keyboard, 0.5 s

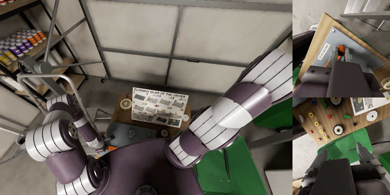R 310 653 202, 0 100 0, 41 0 91, 94. L -300 868 172, 0 100 1, -22 -1 98, 23. Base. Camera 911, 0 82 58, 100 0 0

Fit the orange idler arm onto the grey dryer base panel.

L> f10 x23
